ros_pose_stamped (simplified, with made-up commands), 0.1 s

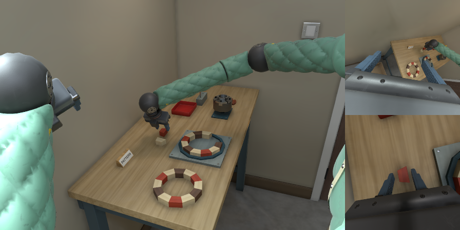R 879 -392 861, 7 -50 -86, -99 -14 0, 46. L 711 256 1270, 57 -49 -66, -39 -87 31, 110. Base. Camera 227 547 1539, 47 -75 -47, -86 -51 -5
right_pose: {position: {x: 0.8793, y: -0.3919, z: 0.8608}, orientation: {x: 0.728, y: -0.634, z: 0.196, w: 0.171}}
right_gripper: {position: 0.0457}
left_pose: {position: {x: 0.7108, y: 0.2564, z: 1.2704}, orientation: {x: 0.902, y: -0.129, z: 0.347, w: 0.221}}
left_gripper: {position: 0.1100}
base: {forward: 0.0000, left: 0.0000, turn_left: 0.000}

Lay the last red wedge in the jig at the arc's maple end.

right_pose: {position: {x: 0.8796, y: -0.3916, z: 0.8491}, orientation: {x: 0.728, y: -0.634, z: 0.195, w: 0.171}}
right_gripper: {position: 0.0057}
left_pose: {position: {x: 0.7109, y: 0.2563, z: 1.2705}, orientation: {x: 0.902, y: -0.129, z: 0.347, w: 0.221}}
base: {forward: 0.0000, left: -0.0001, turn_left: 0.000}
